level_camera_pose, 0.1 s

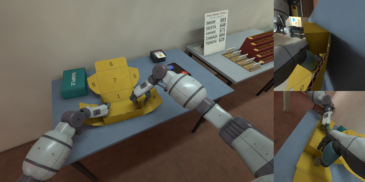R 25 680 536, -1 100 4, -98 0 -21, 36, tips 22 29 153, 30 85 154, 5 86 154. L -231 719 530, -13 58 80, -99 0 -17, 0, tips 16 -54 150, 32 -50 150, 6 -71 157. Base. Head -10 47. Camera 749, 0 73 68, 100 0 0
R506670384499600504402500479036t500500500i500500500m500500500 L442680382487558580401500483000t500500500i500500500m500500500 B500500500 E500500

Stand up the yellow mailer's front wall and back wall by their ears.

R505669390498599510403501476035t500501500 L442682382487556582401500484000t509479491i497506498m501515492
